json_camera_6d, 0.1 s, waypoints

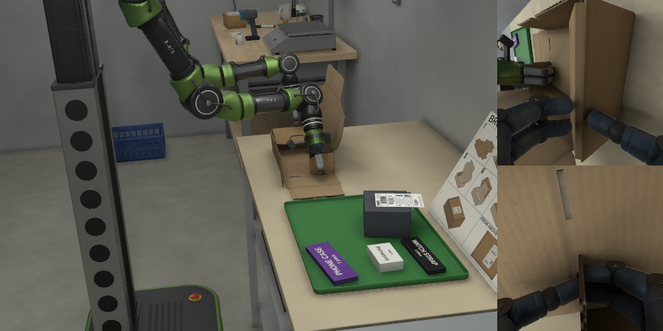R 217 29 1936, 16 91 39, -4 -39 92, 0, tips 0 -5 124, 12 9 128, -12 8 129. L 173 -126 2130, 16 84 -52, 6 51 86, 13, tips 0 15 129, 12 -14 130, -12 -14 130. Base. Camera 1589, -5 -92 -38
{"right": {"position": [0.217, 0.029, 1.936], "rotation": [-0.986, 0.167, 0.025, -0.042, -0.389, 0.920], "gripper": 0.000, "thumb": [0.000, -0.005, 0.124], "index": [0.012, 0.009, 0.128], "middle": [-0.012, 0.008, 0.129]}, "left": {"position": [0.173, -0.126, 2.130], "rotation": [-0.986, 0.166, -0.026, 0.064, 0.514, 0.855], "gripper": 0.013, "thumb": [0.000, 0.015, 0.129], "index": [0.012, -0.014, 0.130], "middle": [-0.012, -0.014, 0.130]}, "base": [0.000, 0.000, 0.000]}

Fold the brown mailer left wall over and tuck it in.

{"right": {"position": [0.216, 0.044, 1.941], "rotation": [-0.986, 0.164, 0.013, -0.050, -0.373, 0.926], "gripper": 0.000, "thumb": [0.000, 0.006, 0.119], "index": [0.012, -0.003, 0.124], "middle": [-0.012, -0.002, 0.124]}, "left": {"position": [0.175, -0.123, 2.127], "rotation": [-0.986, 0.167, -0.024, 0.066, 0.514, 0.855], "gripper": 0.013, "thumb": [0.000, 0.016, 0.129], "index": [0.012, -0.015, 0.130], "middle": [-0.012, -0.015, 0.130]}, "base": [0.000, 0.000, 0.001]}
